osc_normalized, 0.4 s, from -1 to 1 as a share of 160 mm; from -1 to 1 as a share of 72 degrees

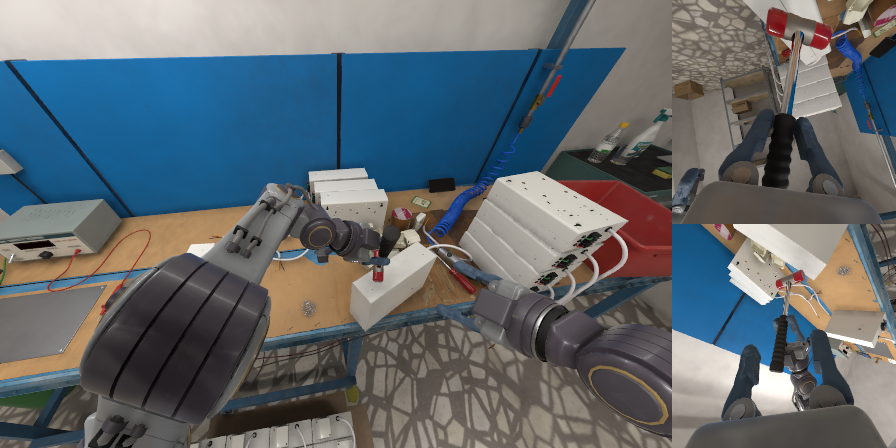R 473 86 414, 21 81 -55, -73 -24 -64, 56. L 489 238 354, 71 -34 -61, 66 61 43, 22. Base. Head 50 43. Camera 213 63 726, 47 56 -68, 77 -64 0

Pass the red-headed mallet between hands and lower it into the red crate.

[-0.006, 0.004, -0.002, -0.001, 0.001, 0.006, -0.56, 0.062, -0.327, -0.006, 0.083, -0.104, -0.194, 1.00, 0.000, 0.000, 0.000, 0.000, 0.000]
